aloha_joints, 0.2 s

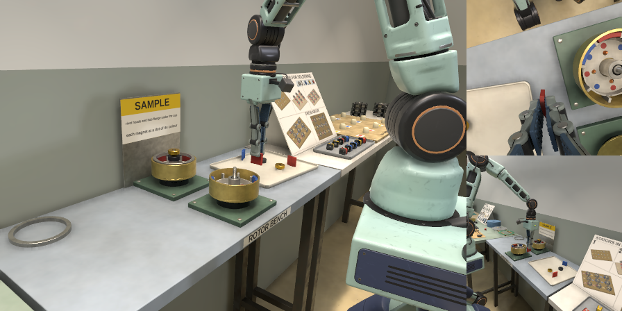R joints -16 15 -46 120 14 50 -28, 383 -165 117, 1 0 -100, 18 98 0, 6. Torso joints 280. Base. Camera 61 640 358, 42 -86 -29, -89 -45 4
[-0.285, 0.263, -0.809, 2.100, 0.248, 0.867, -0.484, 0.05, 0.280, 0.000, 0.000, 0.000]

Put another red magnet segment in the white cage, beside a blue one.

[-0.414, 0.163, -0.803, 2.125, 0.154, 0.912, -0.322, 0.00, 0.280, 0.000, 0.000, 0.000]
